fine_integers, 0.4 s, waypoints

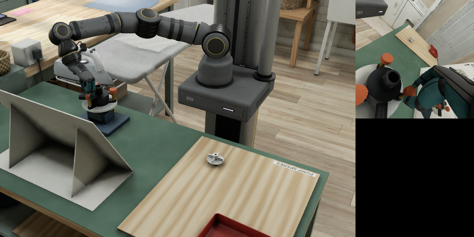R 465 -280 137, 1 -1 -100, 26 97 -1, 10, tips 15 24 104, 13 56 106, 6 38 53. Base. Camera 1377 569 811, -74 -41 -53, -49 87 1
46499,-27978,13721,4089,31060,-124,1004,1480,2423,10409,1333,5579,10566,560,3794,5260,0,0,0

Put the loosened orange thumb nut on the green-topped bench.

46356,-27943,14040,1233,31375,-46,0,1186,3615,10032,1467,3994,10051,559,3800,5257,13,-3,2
